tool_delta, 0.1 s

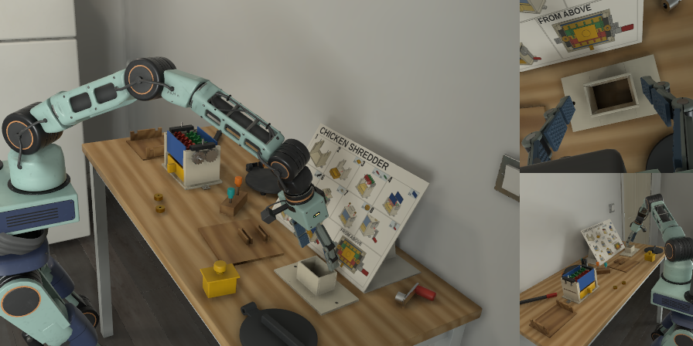R 184 729 1128, 33 92 22, 55 0 -84, 98. Base. Camera 827, 3 43 90, 100 -7 0

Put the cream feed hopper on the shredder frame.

R499501501499500500500 B500500500
